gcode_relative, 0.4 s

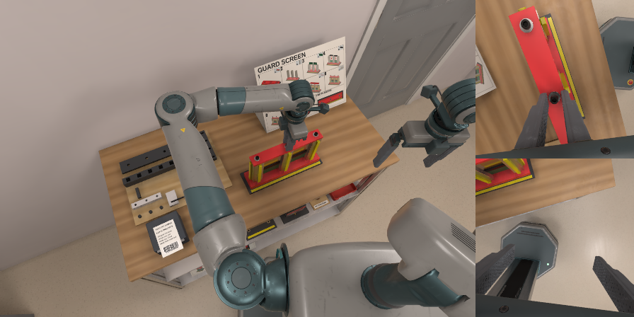R 380 -204 378, 0 0 -100, 0 -100 0, 128. L 539 77 210, -1 0 -100, -97 -22 1, 22. Base. Camera 24 229 1084, 46 3 -89, 1 -100 -3

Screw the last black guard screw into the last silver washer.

T2 G91 G1 X0.2 Y-0.1 Z0.2 A0.1 B-0.1 C47.9 S21.9
